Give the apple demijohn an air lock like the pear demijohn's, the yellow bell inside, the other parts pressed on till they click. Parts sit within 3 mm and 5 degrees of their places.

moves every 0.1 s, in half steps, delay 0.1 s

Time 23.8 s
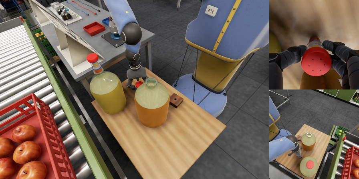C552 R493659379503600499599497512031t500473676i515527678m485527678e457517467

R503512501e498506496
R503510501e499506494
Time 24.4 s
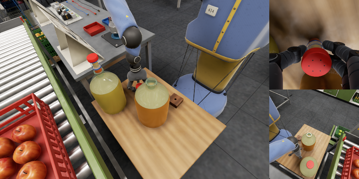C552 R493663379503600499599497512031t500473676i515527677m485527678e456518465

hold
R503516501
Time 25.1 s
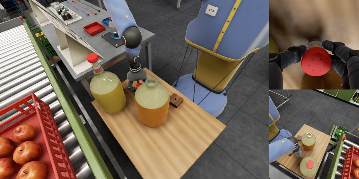C552 R493662379503600499599497512031t500473676i515527677m485527678e456519466

R520418500e516446517
R532402497
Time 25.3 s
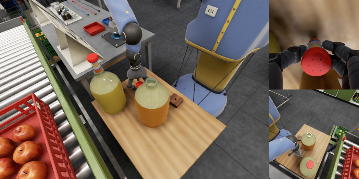C552 R494656379503600498599497512031t500473676i515527677m485527678e457516467

R539400494
R539398490e525442507
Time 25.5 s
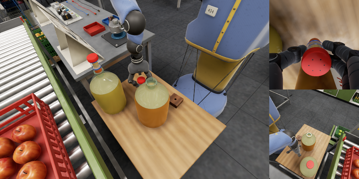C552 R497646379503600498599498512031t500473676i515527677m485527678e459509469

R534398488e528438505
R528394484e529440507
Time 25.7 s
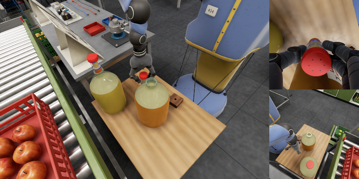C552 R501635378503600498599498512031t500473676i515527677m485527678e462502470

R523394482e528444510
R516394478e530446509
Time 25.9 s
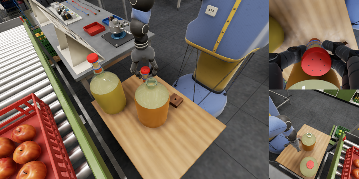C552 R504624376503600498599498512031t500473676i515527677m485527678e465495471

R513394475e533446505
R511394469e533448501
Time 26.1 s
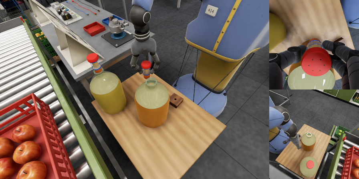C552 R505613374503600498599498512031t500473676i515527677m485527678e469489472

R511396465e534452492
R511402454e535456480
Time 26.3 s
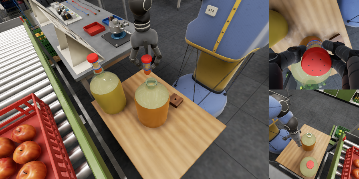C552 R506601370503600498599497512031t500473676i515527677m485527678e473483472

R510408443e538458468
R511422430e539466448
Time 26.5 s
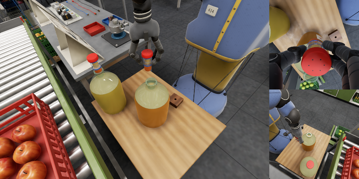C552 R507591365503600498599497512031t500473676i515527677m485527678e477477471

R513440418e537476434
R513466414e531488426
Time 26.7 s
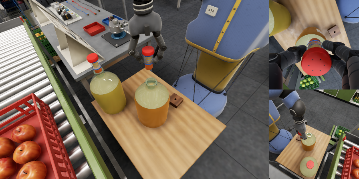C552 R508583357503600499599497512031t500473676i515527677m485527678e481473466

R511488421e523500427
R507504440e510508443
